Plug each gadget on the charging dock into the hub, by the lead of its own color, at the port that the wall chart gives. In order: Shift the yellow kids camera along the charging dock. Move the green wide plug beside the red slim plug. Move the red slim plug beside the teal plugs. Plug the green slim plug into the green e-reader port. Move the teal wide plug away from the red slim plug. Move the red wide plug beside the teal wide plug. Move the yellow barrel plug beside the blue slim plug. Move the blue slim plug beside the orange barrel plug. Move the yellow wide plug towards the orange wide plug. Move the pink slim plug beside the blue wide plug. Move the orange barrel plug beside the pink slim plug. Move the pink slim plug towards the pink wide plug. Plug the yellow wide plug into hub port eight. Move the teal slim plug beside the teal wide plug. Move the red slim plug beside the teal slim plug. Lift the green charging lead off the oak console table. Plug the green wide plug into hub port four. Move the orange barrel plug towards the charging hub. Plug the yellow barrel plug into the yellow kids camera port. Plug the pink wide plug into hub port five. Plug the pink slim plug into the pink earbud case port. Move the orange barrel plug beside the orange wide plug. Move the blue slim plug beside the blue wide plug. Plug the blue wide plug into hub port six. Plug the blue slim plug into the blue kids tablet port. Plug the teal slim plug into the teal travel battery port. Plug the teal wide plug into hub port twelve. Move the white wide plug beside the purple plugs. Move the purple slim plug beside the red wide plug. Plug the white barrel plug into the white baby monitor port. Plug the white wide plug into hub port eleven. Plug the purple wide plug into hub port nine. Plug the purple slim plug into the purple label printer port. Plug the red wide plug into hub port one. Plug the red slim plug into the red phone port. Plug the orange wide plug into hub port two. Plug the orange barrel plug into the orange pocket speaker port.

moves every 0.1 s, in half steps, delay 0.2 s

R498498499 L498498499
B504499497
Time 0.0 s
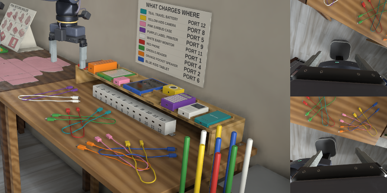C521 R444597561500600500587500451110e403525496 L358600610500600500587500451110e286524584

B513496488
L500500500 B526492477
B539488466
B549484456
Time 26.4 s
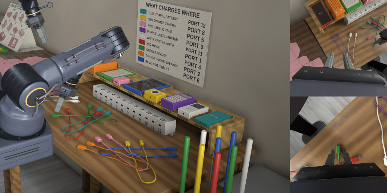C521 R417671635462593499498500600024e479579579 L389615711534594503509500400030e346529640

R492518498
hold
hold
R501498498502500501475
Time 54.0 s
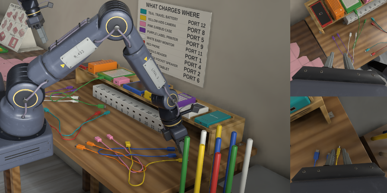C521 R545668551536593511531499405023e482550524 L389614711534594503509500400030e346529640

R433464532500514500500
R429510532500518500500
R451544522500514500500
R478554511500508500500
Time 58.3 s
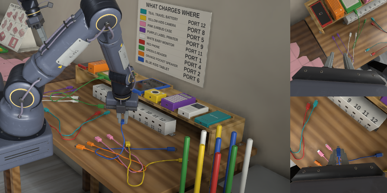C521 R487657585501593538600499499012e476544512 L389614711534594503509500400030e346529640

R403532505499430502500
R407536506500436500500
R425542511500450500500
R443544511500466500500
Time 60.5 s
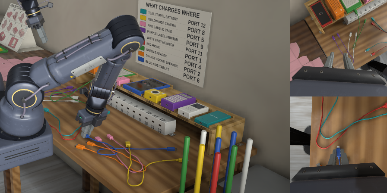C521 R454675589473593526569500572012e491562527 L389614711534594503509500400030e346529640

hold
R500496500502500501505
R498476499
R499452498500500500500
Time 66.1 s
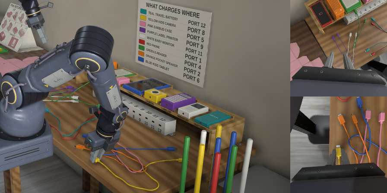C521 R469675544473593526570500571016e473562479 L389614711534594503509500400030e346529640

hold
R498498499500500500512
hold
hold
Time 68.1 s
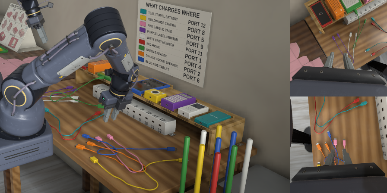C521 R478653581476593529578501562025e481554501 L389614711534594503509500400030e346529640

R499532498
R499512498
hold
hold
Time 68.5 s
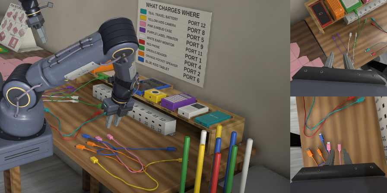C521 R479663587477593530580500559025e488560507 L389614711534594503509500400030e346529640

R499520504500502500500
R498540508
R497548512500502500500
R495542509500502500500
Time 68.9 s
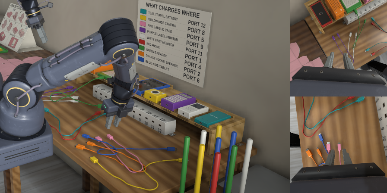C521 R479664587478593530581500559025e488561508 L389614711534594503509500400030e346529640

R494536509
R492528508
R495516505
hold
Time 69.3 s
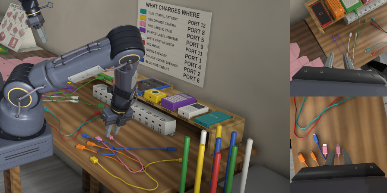C521 R478674590478593530581500558025e493567514 L389614711534594503509500400030e346529640

hold
R501498498501500498475
hold
hold
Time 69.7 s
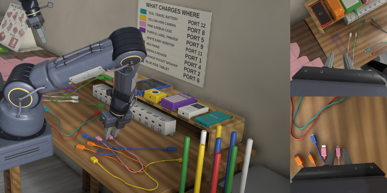C521 R478676591478593530581500558025e493568516 L389614711534594503509500400030e346529640

hold
hold
hold
hold
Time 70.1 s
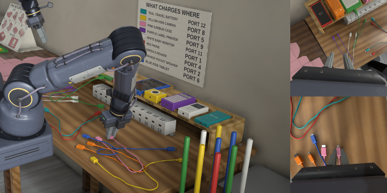C521 R478676591479593531581500558013e493567516 L389614711534594503509500400030e346529640

hold
R511478499500506500500
R526456495500516500500
R552446491500532500500
R572454488500548500500
R590472489502562501500
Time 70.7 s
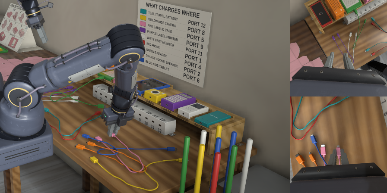C521 R480672590480593532584500554012e491564514 L389614711534594503509500400030e346529640

R601488486502570501500
R604498485500574500500
R606500485500574500500
R603502487501572498500e497488534
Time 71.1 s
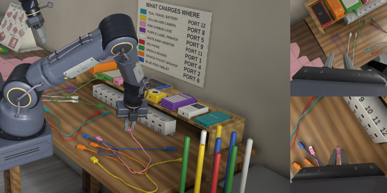C521 R498665588494593538599500515012e487558510 L389614711534594503509500400030e346529640

R599508486499568498500
R580524489498554499500
R558536491500536500500
R535540493501520498500
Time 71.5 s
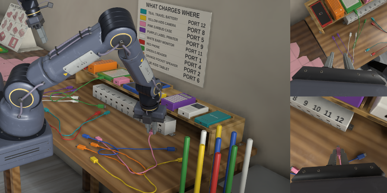C521 R520666585514593535593500463012e486555517 L389614711534594503509500400030e346529640

R518534495501508498500
R504520499
hold
hold
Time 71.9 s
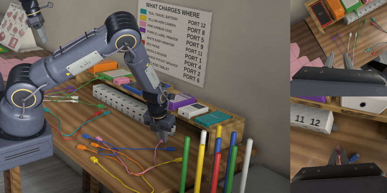C521 R529674584520593532585500447012e489559523 L389614711534594503509500400030e346529640

hold
hold
R499498498500502500512
hold
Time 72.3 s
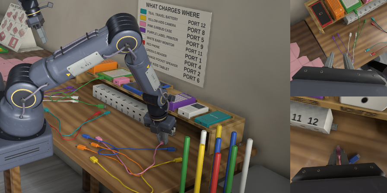C521 R529675584520593532585500448012e490560524 L389614711534594503509500400030e346529640

R498498499500500500500
hold
hold
R495484495
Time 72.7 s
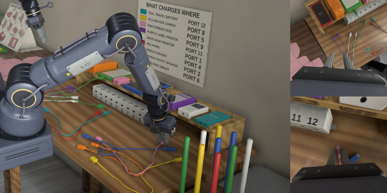C521 R529675584520593532585500447024e490560524 L389614711534594503509500400030e346529640

R490460491
R483434485
R478414482
R464414480500488500500
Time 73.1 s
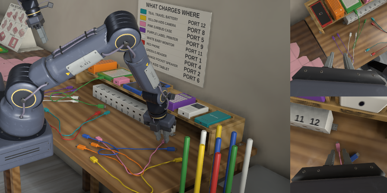C521 R528672583520593532585500447024e488557522 L389614711534594503509500400030e346529640

R445422481500472500500
R425448480499452502500
R406476481499434502500
R395494482500422500500
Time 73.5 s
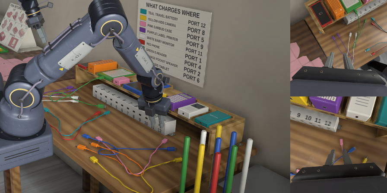C521 R521655579518593534589500455024e478547512 L389614711534594503509500400030e346529640

R395500484500422500500
R393500483502420501500e498518454
R395500484501422502500e502520461
R395500482499422502500e505518472
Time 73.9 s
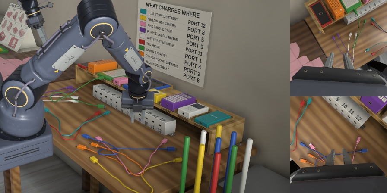C521 R501651576499593537600499504024e474546501 L389614711534594503509500400030e346529640

R395502482500422500500
R411514486500426500500
R430532489499434502500
R460546493499450502500
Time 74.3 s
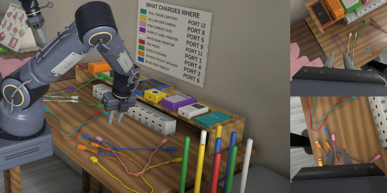C521 R479652572479593531582500557024e474549495 L389614711534594503509500400030e346529640

R483552495500464500500
R495540496500478500500
hold
R500502500
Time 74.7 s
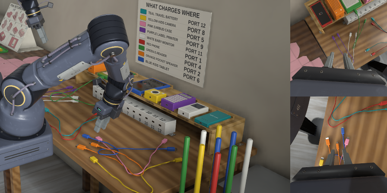C521 R469660571468593520554500584024e483558497 L389614711534594503509500400030e346529640

hold
hold
hold
R492520500
R485540502
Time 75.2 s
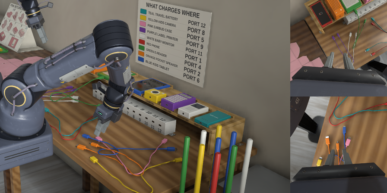C521 R469663571468593519551500586024e484560498 L389614711534594503509500400030e346529640

R482548504
R484542504
R487538503
R489532503
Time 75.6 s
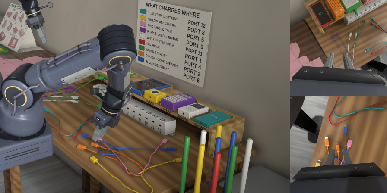C521 R467669572467593519551500586024e488564501 L389614711534594503509500400030e346529640

R493518502
hold
hold
R499498498500500500475
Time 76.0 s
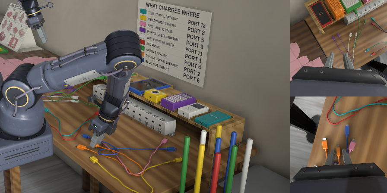C521 R465676573467593519551500586024e491568505 L389614711534594503509500400030e346529640

hold
hold
hold
hold
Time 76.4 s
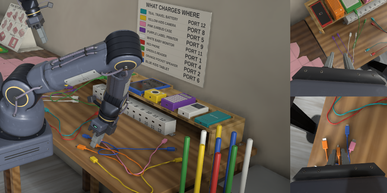C521 R465676572467593519551500586011e491568505 L389614711534594503509500400030e346529640

hold
hold
hold
R498478508500506500500
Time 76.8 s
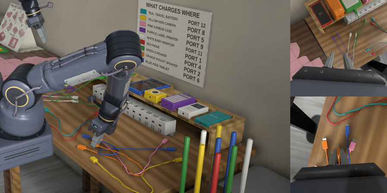C521 R465676573467593519551500586011e491568505 L389614711534594503509500400030e346529640

R500458516500512500500
R511442528501524498500
R529442537500536500500
R558458545502550501500e485478500
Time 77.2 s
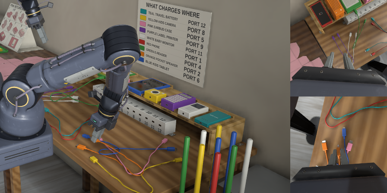C521 R465670575469593521557500582011e489564505 L389614711534594503509500400030e346529640

R583476552502560501500e497492510
R598488552500566500500
R599494546500566500500
R601504534501566498500
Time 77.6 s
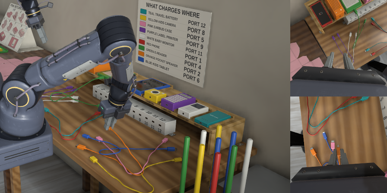C521 R479663585479593531583500555011e486559506 L389614711534594503509500400030e346529640

R606514521501566498500
R605522512501564498500
R597526508501558498500
R578532505501542498500
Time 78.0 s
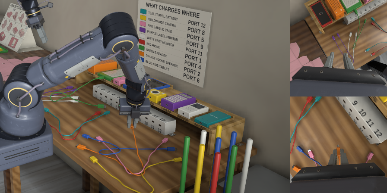C521 R501664591495593537599500511011e487558512 L389614711534594503509500400030e346529640

R554538500500526500500
R530538498500512500500
R511532497
R502518499
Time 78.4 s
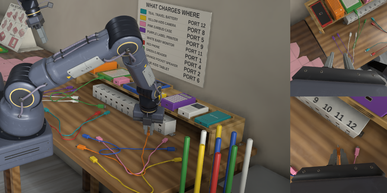C521 R516672592506593537599501483011e490561519 L389614711534594503509500400030e346529640

hold
hold
hold
hold
R499498498500502500512
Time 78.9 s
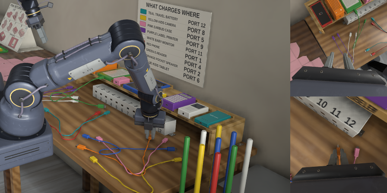C521 R517675592506593537599500483011e492564521 L389614711534594503509500400030e346529640

hold
hold
R498500499
hold
hold
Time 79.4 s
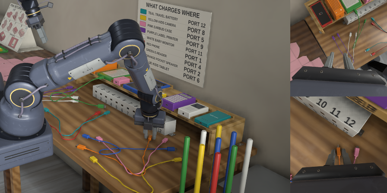C521 R517675592507593537598500482023e492564521 L389614711534594503509500400030e346529640

R499494498
R499476498
R500452500
R500428500500500500503
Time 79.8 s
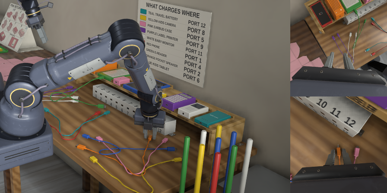C521 R517675592506593537598500482023e492564521 L389614711534594503509500400030e346529640

R504412495500502500500
R522412481500514500500
R539432469500526500500e469468475
R552476462500536500500e487486488
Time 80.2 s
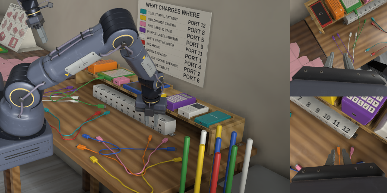C521 R517659592507593537598500481026e487556517 L389614711534594503509500400030e346529640

R552522460500538500500
R533548476500528500500
R511552489500514500500
R499532498
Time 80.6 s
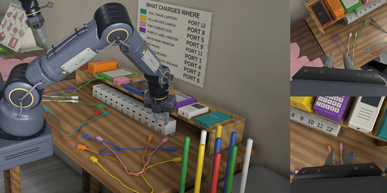C521 R528657584516593534590500457026e483552514 L389614711534594503509500400030e346529640

hold
hold
hold
hold
hold
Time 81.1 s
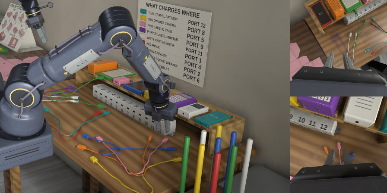C521 R528663584517593534589500454026e486555517 L389614711534594503509500400030e346529640

R503520505500502500500
R509542513
R510548517
R508542515
R505536512
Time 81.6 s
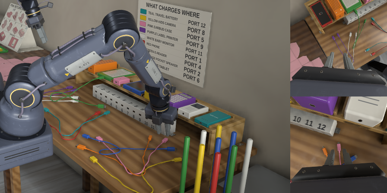C521 R530668586517593533589500454026e488558519 L389614711534594503509500400030e346529640

R506530508
R503516505
hold
R498498499
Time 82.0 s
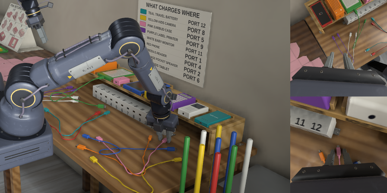C521 R531676588517593533589500454026e492563523 L389614711534594503509500400030e346529640

R498500499500500500474
hold
hold
hold
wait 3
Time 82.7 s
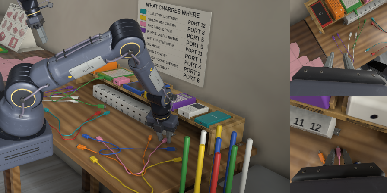C521 R531676588517593533589500454026e492564524 L389614711534594503509500400030e346529640

hold
hold
hold
hold
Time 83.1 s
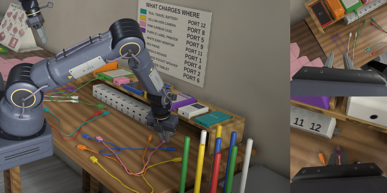C521 R531676588517593533589500454012e492564524 L389614711534594503509500400030e346529640

hold
R490478499500494500500
R481458501500488500500
R468440502501482498500
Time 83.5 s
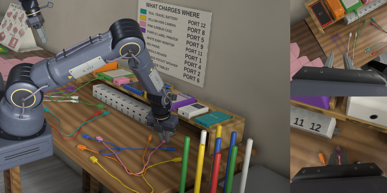C521 R531676588517593533589500454012e492564524 L389614711534594503509500400030e346529640

R451440505500474500500
R425456509500462500500
R404478511500452500500
R393492512500446500500
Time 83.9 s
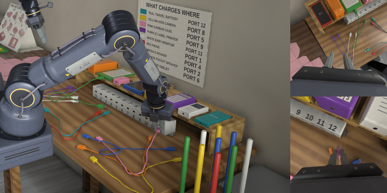C521 R523664590512593535595500469012e488558519 L389614711534594503509500400030e346529640

R391500514499446502500e502508484
R401514512499450502500
R412528511502456501500
R438538508502468501500
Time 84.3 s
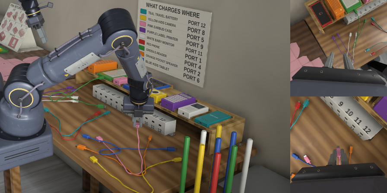C521 R501663592498593537600500506012e486556515 L389615711534594503509500400030e346529640

R462544502500482500500
R481540501500490500500
R490534499
R496518499500498500500
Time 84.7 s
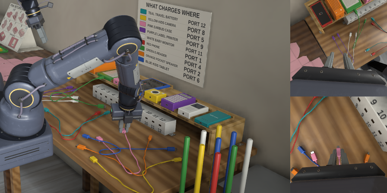C521 R490672594490593536596500526012e490561517 L389614711534594503509500400030e346529640

hold
hold
R498500499500500500512
hold
R501498498
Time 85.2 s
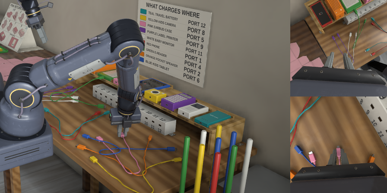C521 R489675594490593536596500528012e491563520 L389614711534594503509500400030e346529640

R501498498
hold
hold
R498494499500500500505
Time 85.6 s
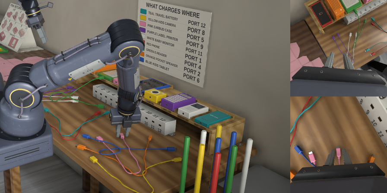C521 R489675594490593536596500528024e491563520 L389614711534594503509500400030e346529640

R498476499
R499452498
R499428496
R496412491
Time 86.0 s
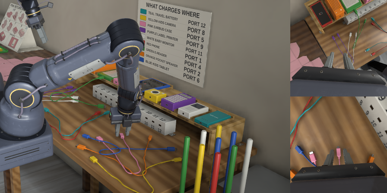C521 R489673594490593536596500528029e491562519 L389614711534594503509500400030e346529640

R488414470500496500500
R476428442500490500500
R468458412500484500500
R459482391501480502500e445478412
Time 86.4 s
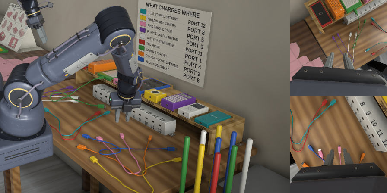C521 R488657592490593536596500529029e483553511 L389614711534594503509500400030e346529640

R455498382501480502500e441484413
R455500382500480500500e431480425
R453502382500480500500
R455504384499480502500
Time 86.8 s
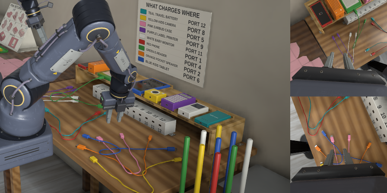C521 R480651571485593535591500540029e470546494 L389614711534594503509500400030e346529640

R462520403499480502500
R470538426500482500500
R484550458500486500500
R493550481498490499500
